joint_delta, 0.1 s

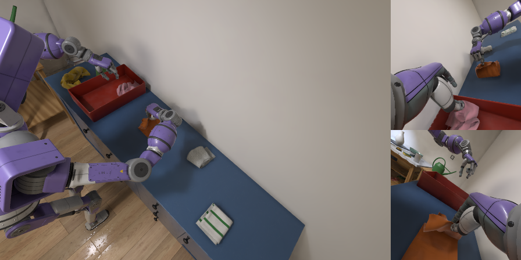R joints 85 33 -51 65 111 -74 -72, 578 -97 97, 1 35 -94, 4 94 35, 0, tips 14 37 124, 18 51 126, 6 45 63, -10 43 56. L joints 103 66 -73 106 99 -41 -16, 550 172 203, 20 -24 -95, -61 73 -32, 25, tips 15 -19 124, 15 -75 125, 6 -43 74, -10 -40 66. Torso joints 419. Base. Camera 180 -614 1000, 49 26 -83, 67 -73 16

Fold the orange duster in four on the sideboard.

R485510522478523484460500t503517494i502483493m500500500r500500500 Lt500500500i500500500m500500500r500500500 B500500500
